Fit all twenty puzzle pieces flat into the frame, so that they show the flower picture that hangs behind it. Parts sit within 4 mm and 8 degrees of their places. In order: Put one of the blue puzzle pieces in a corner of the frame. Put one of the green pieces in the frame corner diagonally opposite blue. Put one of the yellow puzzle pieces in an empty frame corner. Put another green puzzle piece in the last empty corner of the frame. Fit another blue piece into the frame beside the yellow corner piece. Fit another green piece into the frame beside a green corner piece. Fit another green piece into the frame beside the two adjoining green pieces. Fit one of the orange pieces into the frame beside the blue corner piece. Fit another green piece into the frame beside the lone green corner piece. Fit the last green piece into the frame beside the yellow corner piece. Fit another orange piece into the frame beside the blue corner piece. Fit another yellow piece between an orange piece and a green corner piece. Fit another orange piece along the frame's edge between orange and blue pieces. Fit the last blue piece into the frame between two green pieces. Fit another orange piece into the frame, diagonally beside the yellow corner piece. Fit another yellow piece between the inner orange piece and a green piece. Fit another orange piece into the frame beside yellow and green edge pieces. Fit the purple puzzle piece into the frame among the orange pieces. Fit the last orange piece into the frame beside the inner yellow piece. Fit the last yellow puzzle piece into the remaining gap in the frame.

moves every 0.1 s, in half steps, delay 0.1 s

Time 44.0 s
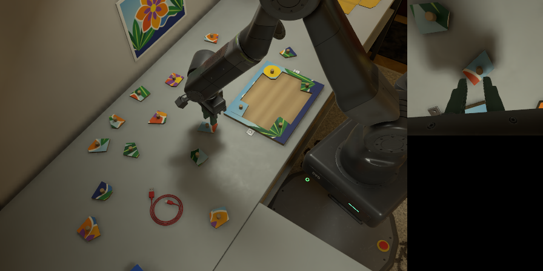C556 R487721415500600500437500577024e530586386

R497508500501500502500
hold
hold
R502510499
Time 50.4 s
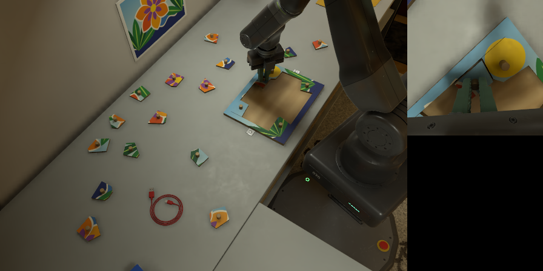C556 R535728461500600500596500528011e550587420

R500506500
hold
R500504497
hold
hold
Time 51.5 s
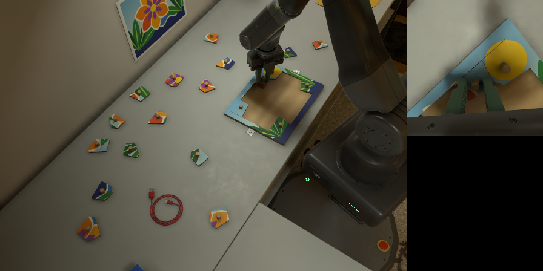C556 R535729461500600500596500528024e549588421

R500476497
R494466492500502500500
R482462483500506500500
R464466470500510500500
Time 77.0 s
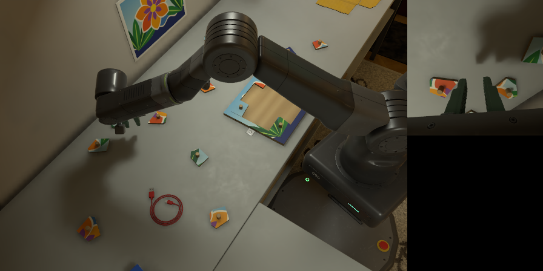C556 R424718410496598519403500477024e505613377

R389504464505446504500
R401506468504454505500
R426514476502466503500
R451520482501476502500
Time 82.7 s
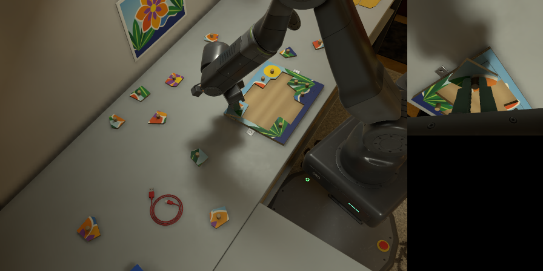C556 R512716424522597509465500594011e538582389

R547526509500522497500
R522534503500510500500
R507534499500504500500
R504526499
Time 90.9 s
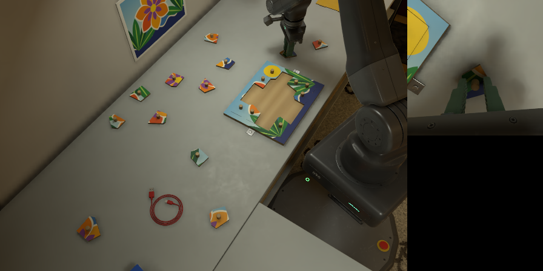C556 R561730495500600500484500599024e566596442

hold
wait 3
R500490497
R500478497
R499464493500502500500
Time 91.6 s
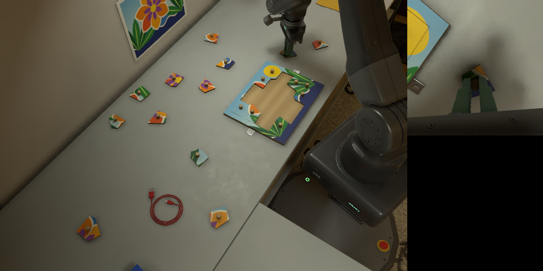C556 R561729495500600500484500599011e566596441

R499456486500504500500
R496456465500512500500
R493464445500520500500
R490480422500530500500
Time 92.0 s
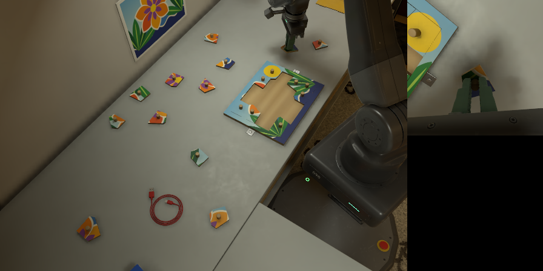C556 R560720492500600500488500599011e568590435

R487494404500538500500
R486500390500544500500
R485502385500546500500
R485502385498546501500
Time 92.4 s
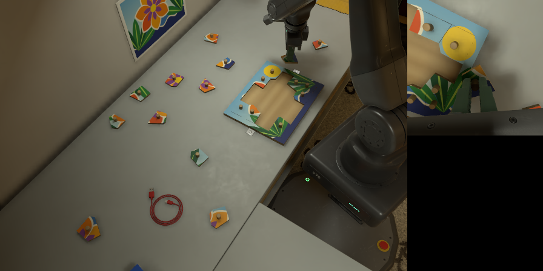C556 R558718473500600501515499599011e566582423

R485502385498546501500
R486502384498546501500
R486502384500546500500
R486502390500544500500
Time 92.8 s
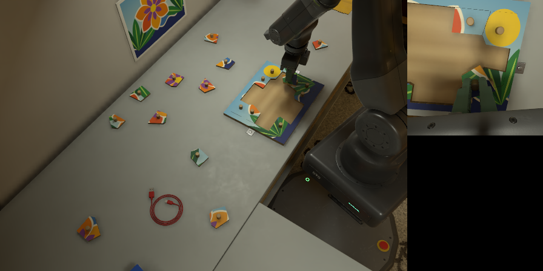C556 R555718449500600501547500588011e564576410

R486502397498542501500
R489506415498534501500
R492514438498526501500
R495524464498516501500
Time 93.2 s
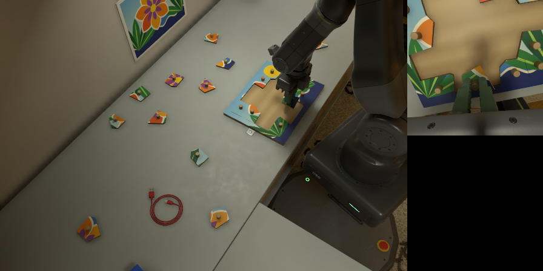C556 R552718427500600501571499571011e560573399

R498530481
R499528493500502500500
R500522497
R500514497
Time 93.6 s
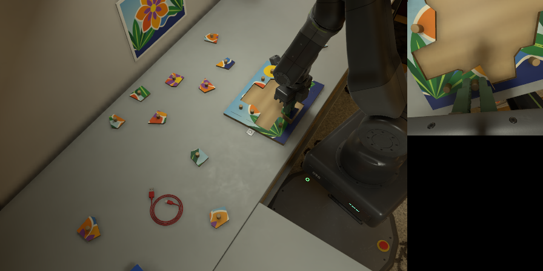C556 R551723422500600500576500565011e554576400

hold
hold
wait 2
R500502500
R501502502
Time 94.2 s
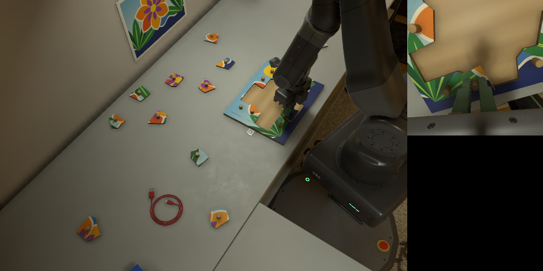C556 R551725422500600500576500565011e552577401

hold
hold
hold
R500504497
R500510497
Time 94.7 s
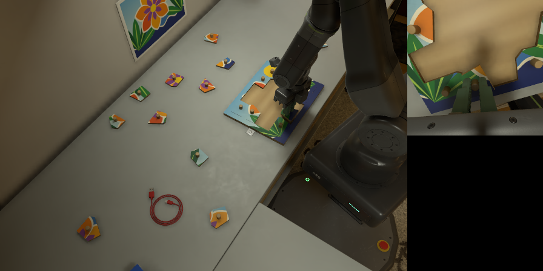C556 R551725422500600500576500565011e552577401

R502514499
R502514499
R500512497
R501510494
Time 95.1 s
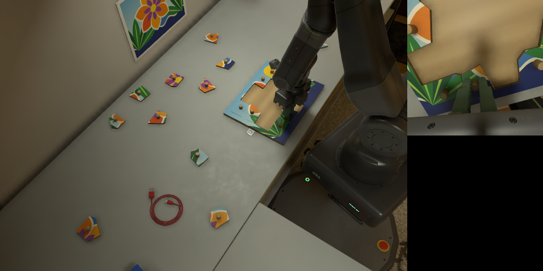C556 R551727422500600500576500565011e550579403

R501508494
R500508497
hold
R502504499
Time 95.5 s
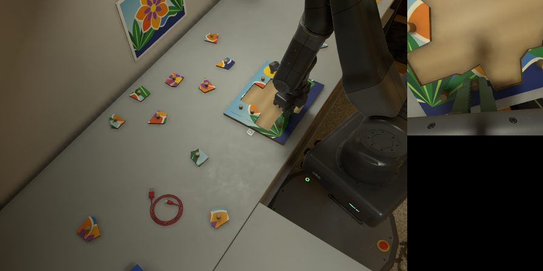C556 R551728422500600500576500565011e548580404

hold
hold
R502502499
hold
hold
hold
R500502497500500500513
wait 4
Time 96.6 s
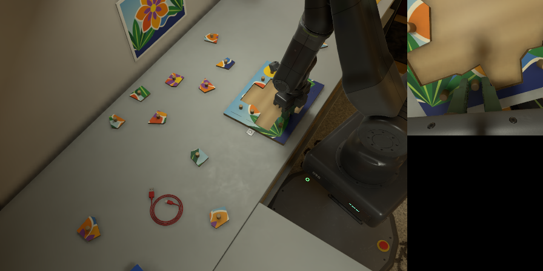C556 R551728422500600500576500565024e548580404

hold
R500498500
R502492499
R500482497
R494470495500502500500
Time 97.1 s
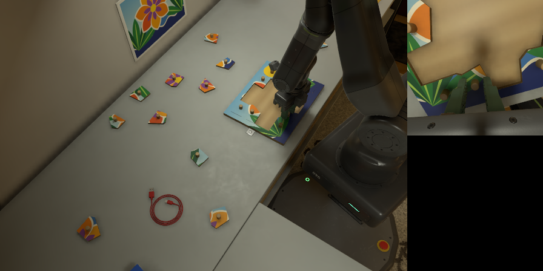C556 R551727422500600500576500565024e549579403

R481466489500506500500
R460474478500514500500
R434484467500520500500
R411494457500528500500
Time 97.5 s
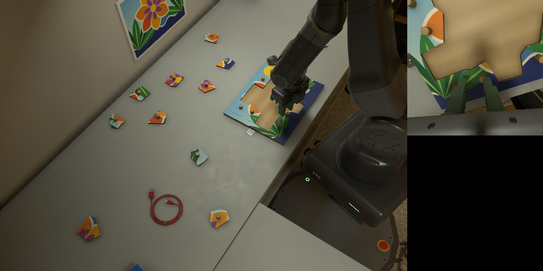C556 R547721420500600500579500561024e554574395

R395500450500534500500
R387502446500536500500
R386502444498536501500
R385504443498536501500
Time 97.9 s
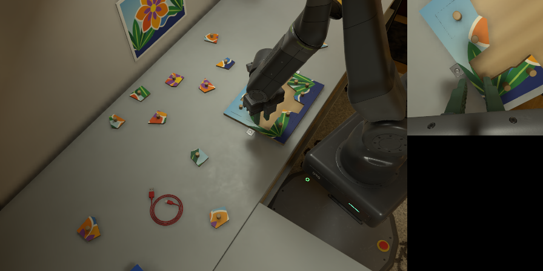C556 R525720410501600501591499541024e547576385

R383502444498536501500
R384502445498536501500
R388502447498536501500
R395504450500534503500
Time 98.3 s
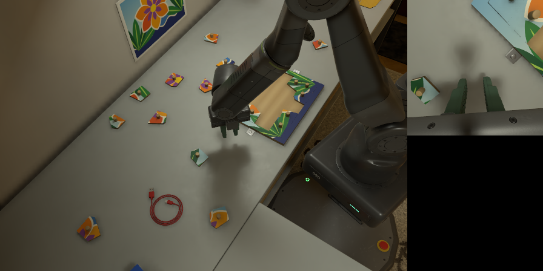C556 R500720398501600500599499515024e537580377

R409506454500530503500
R433512466500522500500
R457514480500514500500
R480514490
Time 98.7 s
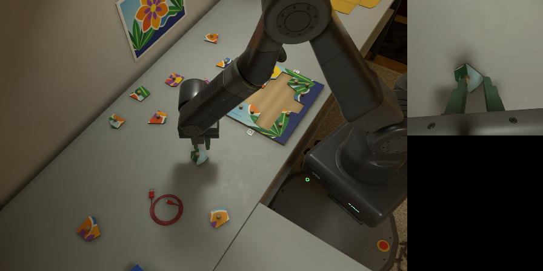C556 R481721389501600500600499494024e528586371

R495510496500502503500
hold
hold
hold
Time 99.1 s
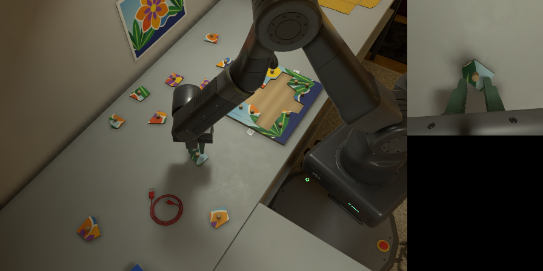C556 R478723387500600500600500491024e526588370

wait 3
R503500500
hold
hold
R503512500
R503522500
R503528500
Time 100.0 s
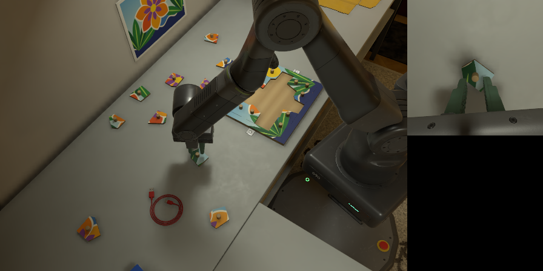C556 R478724388500600500600500491024e526588370

R503528500
R503522500
R502514499
R502506499
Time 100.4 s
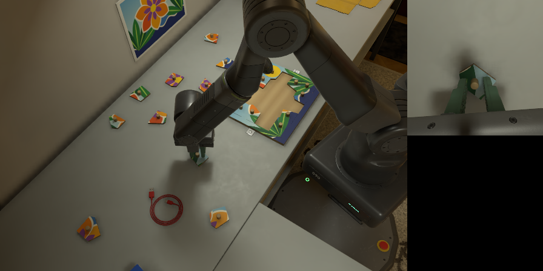C556 R478729388500600500600500491024e522592370

hold
R503502500500500500476
hold
hold
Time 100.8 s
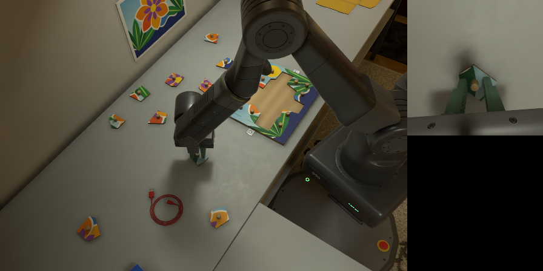C556 R478730388500600500600500491024e522592370

hold
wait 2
R502488499
R503476500
R505462504500498500500
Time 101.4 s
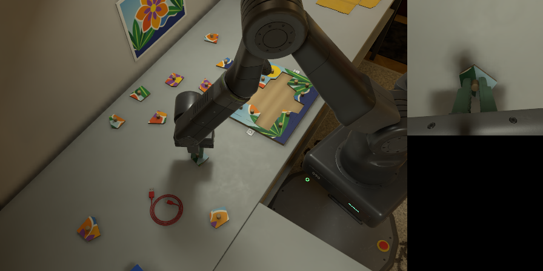C556 R478729388500600500600500491011e522592370

R512454509500494500500
R526454523500486500500
R543462540500474500500
R561478559500462500500
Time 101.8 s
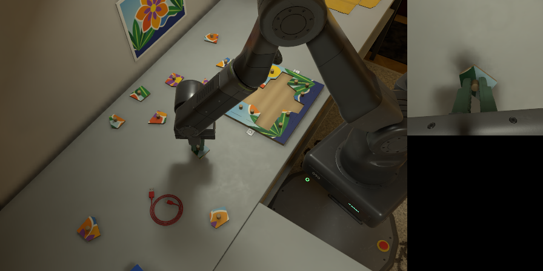C556 R480720390500600500600500496011e529586372

R576492572500452500500
R585500581500446500500
R589500585502444499500
R590502587502442499500
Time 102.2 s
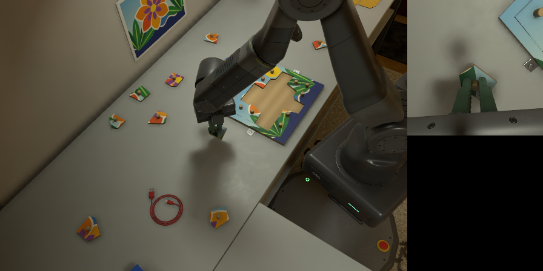C556 R495717405499600499596501529011e537580380

R589502585502442499500
R589502585502442499500
R589502585502442499500
R587502587502442499500
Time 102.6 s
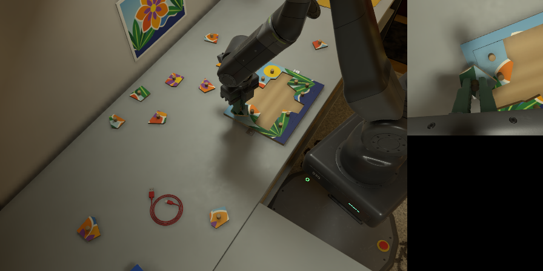C556 R514717423500600499575501566011e545578392

R590500587502442499500
R590500587502442499500
R589502585502442499500
R584502582502444499500
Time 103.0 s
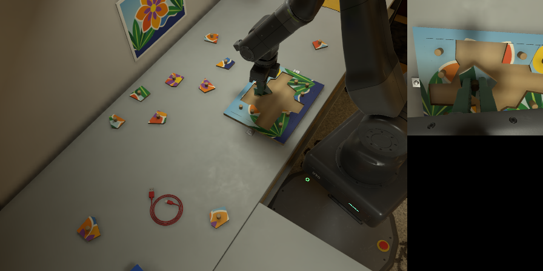C556 R533717442500600499541501591011e554577404

R578504578502448499500
R565508564502456499500
R547514547502468499500
R528526526502480499500
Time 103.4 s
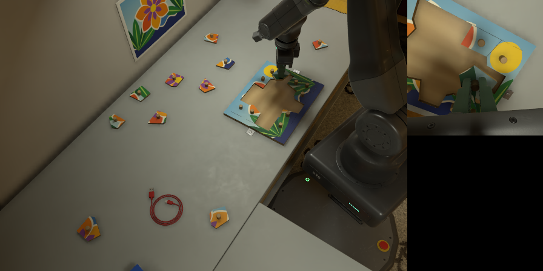C556 R550717458500600499505501600011e562579415

R513534513500490500500
R504532505
R500524500
hold
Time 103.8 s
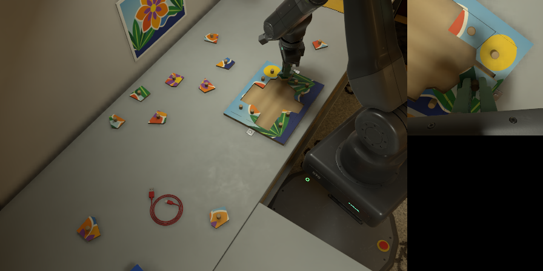C556 R554723462500600499495501600011e561583422

R500504497
hold
hold
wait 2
R496502495
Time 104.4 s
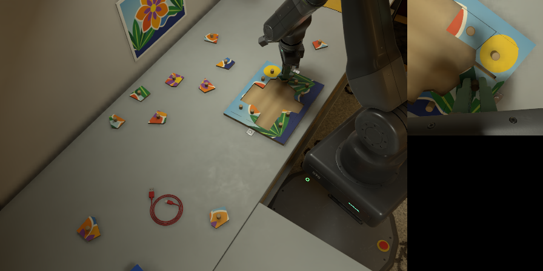C556 R554725462500600499495501600011e561584423

hold
hold
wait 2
R502506499
R502510499
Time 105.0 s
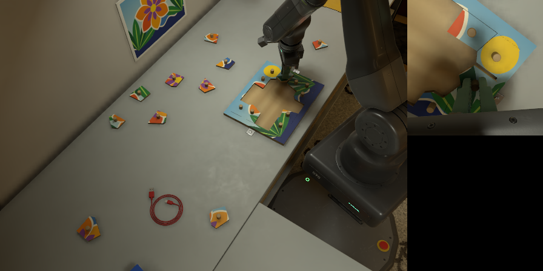C556 R553725462500600499495501600011e560584423

R502512499500498500500
R499512498
R502512499
R502510499
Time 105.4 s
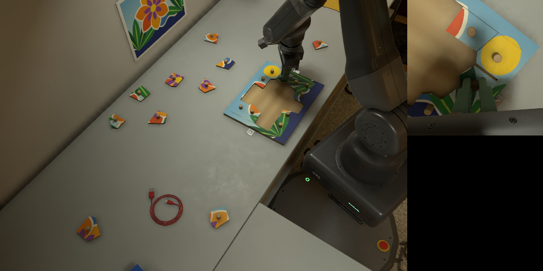C556 R553727462500600499494501600011e559585424

R502508499
R502506499
hold
hold
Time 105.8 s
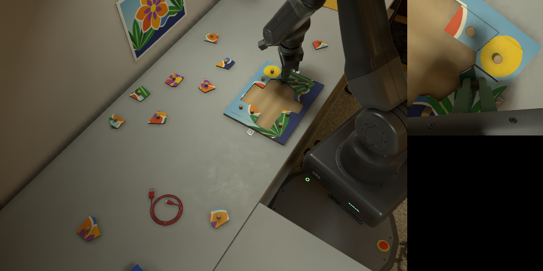C556 R554729462500600499494501600011e559586425

R499502498500500500513
hold
hold
hold
hold
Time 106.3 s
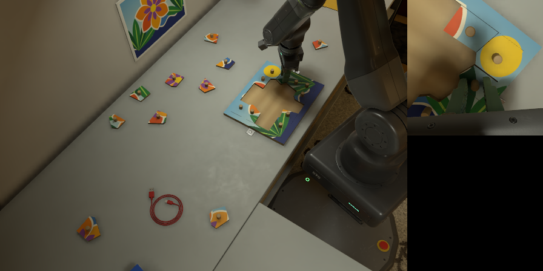C556 R554729462500600499495501600024e559586426

hold
R500500497
R500492497503500500500
R500480497
R498468494503502500500
R495462486500506500500
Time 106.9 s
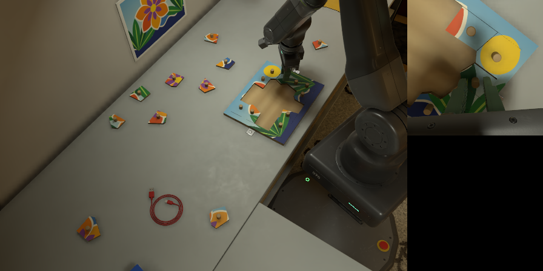C556 R554726462500600500495500600024e560585424

R486466468500514500500
R477474447500522500500
R466488423500534500500
R456498407500542500500
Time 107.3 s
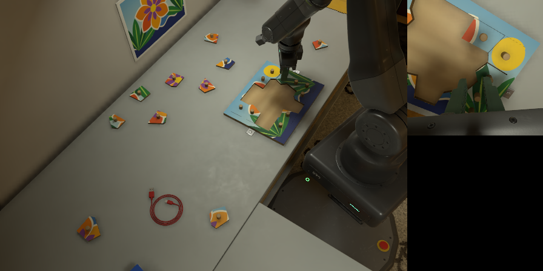C556 R550719454500600501507499600024e561579415

R449502395500546500500
R448502391498548501500
R449502388498550501500
R447502389498550501500
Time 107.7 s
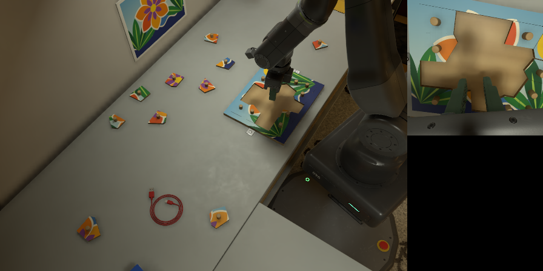C556 R539719432500600501541499591024e555576402

R447502389498550501500
R447502389498550501500
R449502388498550501500
R447502389498550501500
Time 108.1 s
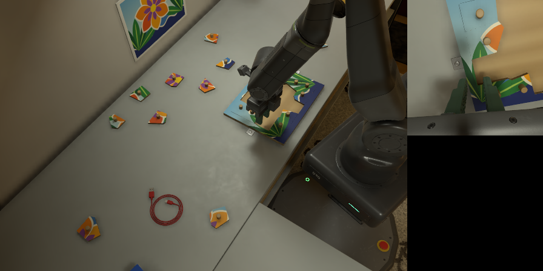C556 R528719409500600501571499570024e550574386

R448502391498550501500
R447502389498550501500
R447502389498550501500
R447502389498550501500
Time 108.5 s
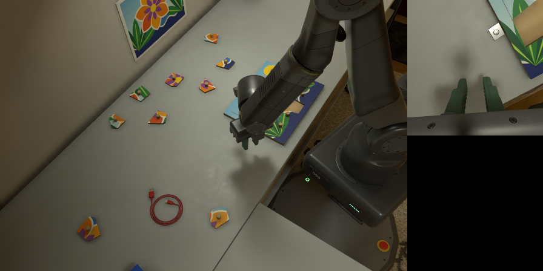C556 R516719385500600501592499540024e546575371

R447502389498550501500
R447502389498550501500
R447502389498550501500
R448504391498550501500
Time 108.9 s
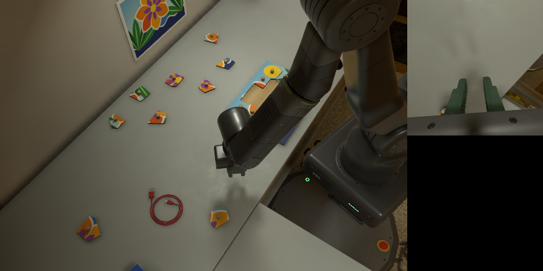C556 R505719362500600501600500504024e544577356

R452504398498546501500
R457506412498540501500
R469514433498530501500
R480520455498520501500
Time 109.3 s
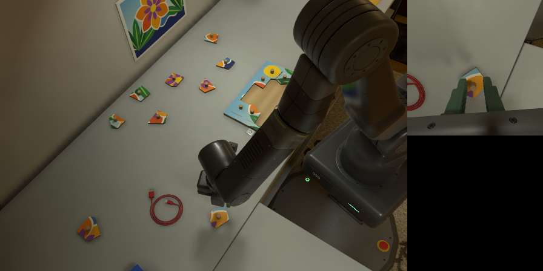C556 R495720342500600501596500472024e541581345

R489518476498512501500
R495516491
hold
hold
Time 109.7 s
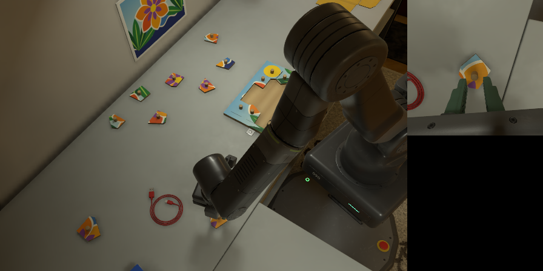C556 R493723337500600501594500465024e538584340

hold
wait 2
R502502503
hold
hold
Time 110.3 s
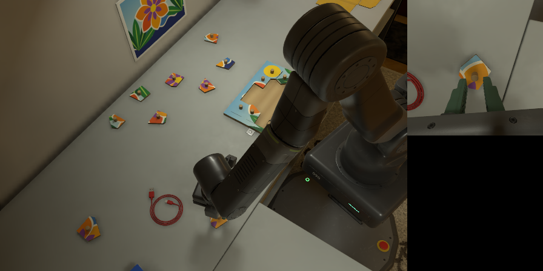C556 R493723337500600500594500465024e538584340

hold
R503510500
R501520502
R501528502
R501528502
